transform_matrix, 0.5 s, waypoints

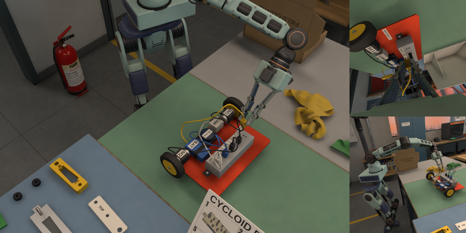R 723 28 165, 24 -64 -72, 95 30 6, 17. Base. Camera 1275 -473 1029, -59 26 -77, 43 90 -2
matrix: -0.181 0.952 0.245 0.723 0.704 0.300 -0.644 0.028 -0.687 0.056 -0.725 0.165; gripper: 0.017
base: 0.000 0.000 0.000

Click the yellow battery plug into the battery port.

matrix: -0.246 0.931 0.269 0.735 0.627 0.365 -0.689 0.034 -0.739 -0.001 -0.673 0.142; gripper: 0.000
